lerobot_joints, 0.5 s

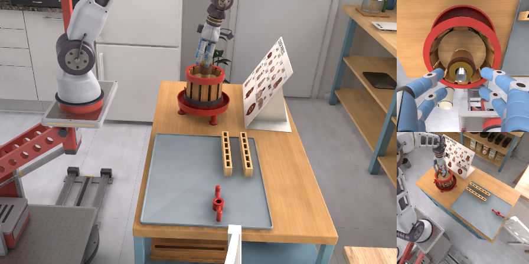R joints -20 25 102 6 64 106, 681 188 252, -22 2 -98, 1 -100 -2, 57, tips 19 -37 147, 18 37 147, -18 35 147, -18 -35 146. Torso joints 503. Base. Camera 645 -1350 859, 2 85 -53, 100 1 5
{"j1.pos": -20.0, "j2.pos": 24.7, "j3.pos": 102.5, "j4.pos": 5.8, "j5.pos": 64.4, "j6.pos": 106.2, "grip.pos": 45, "thumb_x.pos": 18.6, "thumb_y.pos": -36.8, "thumb_z.pos": 146.5, "index_x.pos": 18.4, "index_y.pos": 36.5, "index_z.pos": 146.5, "middle_x.pos": -18.4, "middle_y.pos": 35.3, "middle_z.pos": 146.7, "ring_x.pos": -18.4, "ring_y.pos": -35.4, "ring_z.pos": 146.5, "t1.pos": 503.4, "forward.pos": 0.0, "left.pos": 0.0, "turn_left.pos": 0.0}

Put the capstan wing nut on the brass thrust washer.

{"j1.pos": -15.9, "j2.pos": 20.7, "j3.pos": 102.9, "j4.pos": 4.0, "j5.pos": 66.8, "j6.pos": 94.2, "grip.pos": 29, "thumb_x.pos": 18.6, "thumb_y.pos": -24.9, "thumb_z.pos": 146.6, "index_x.pos": 18.4, "index_y.pos": 24.4, "index_z.pos": 146.5, "middle_x.pos": -18.4, "middle_y.pos": 26.6, "middle_z.pos": 146.7, "ring_x.pos": -18.4, "ring_y.pos": -24.1, "ring_z.pos": 146.5, "t1.pos": 503.4, "forward.pos": 0.0, "left.pos": -0.1, "turn_left.pos": 0.0}
